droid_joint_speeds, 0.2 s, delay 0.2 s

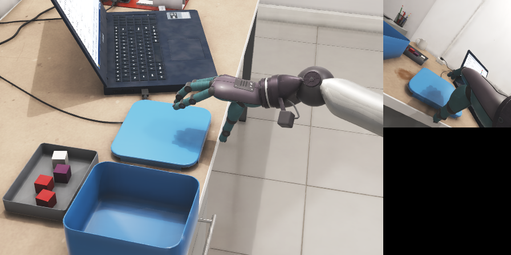R joints 93 111 102 69 -64 33 -54, 569 -466 58, 57 0 -82, 82 0 57, 96, tips 15 -12 123, 21 106 124, 4 106 125, -13 107 122, -28 104 102. Torso joints 609. Camera 411 452 723, 15 -79 -59, -98 -21 2

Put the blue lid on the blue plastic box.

[0.01, -0.03, 0.01, 0.02, -0.02, 0.01, 0.06, 0.00, 0.000, 0.000, 0.000, 0.000, 0.000, 0.000, 0.000, 0.000, 0.000, 0.000, 0.000, 0.000, 0.000, 0.000, 0.000, -0.085]
